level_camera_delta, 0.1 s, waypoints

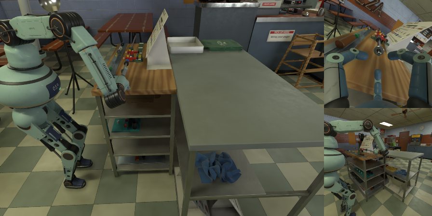R -226 426 952, -6 0 100, 100 0 6, 49, tips 0 -33 134, 28 16 134, -28 16 134. Base. Camera 1332, 0 56 83, 100 0 0

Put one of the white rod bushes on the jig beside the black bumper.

R497496493493500498499t500500500i500500500m500500500 B500500500
